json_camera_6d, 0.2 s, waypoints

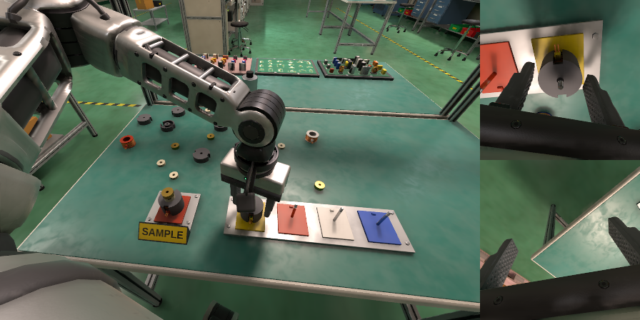R 469 126 41, -1 71 71, -82 -41 41, 110. L 25 92 409, 0 71 70, -91 -30 30, 60. Base. Head 24 45. Camera 400, 0 -71 -70
{"right": {"position": [0.469, 0.126, 0.041], "rotation": [-0.578, 0.574, -0.580, -0.816, -0.411, 0.407], "gripper": 0.110}, "left": {"position": [0.025, 0.092, 0.409], "rotation": [-0.424, 0.638, -0.643, -0.906, -0.299, 0.300], "gripper": 0.060}, "base": [0.000, 0.000, 0.000], "head": [0.417, 0.779]}

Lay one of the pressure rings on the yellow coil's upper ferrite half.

{"right": {"position": [0.469, 0.126, 0.041], "rotation": [-0.578, 0.573, -0.580, -0.816, -0.411, 0.407], "gripper": 0.110}, "left": {"position": [0.025, 0.085, 0.402], "rotation": [-0.424, 0.638, -0.643, -0.906, -0.300, 0.299], "gripper": 0.060}, "base": [0.000, 0.000, 0.000], "head": [0.415, 0.778]}
